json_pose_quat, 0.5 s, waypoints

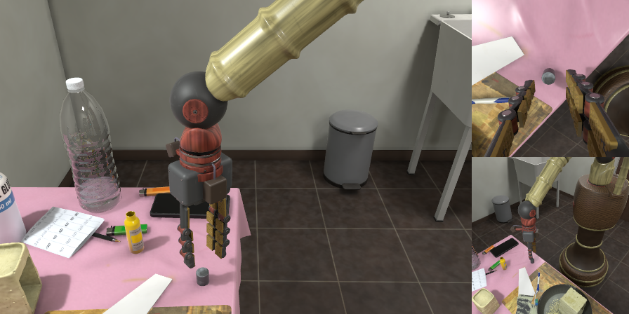R 510 504 75, 0 5 -100, -8 -100 -5, 44. Camera 74 832 595, 62 -58 -52, -69 -72 -1
{"arm": {"position": [0.510, 0.504, 0.075], "rotation": [0.023, -0.999, 0.040, 0.003], "gripper": 0.044}}

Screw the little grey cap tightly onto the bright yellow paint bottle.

{"arm": {"position": [0.510, 0.516, 0.056], "rotation": [0.000, -1.000, -0.012, -0.001]}}
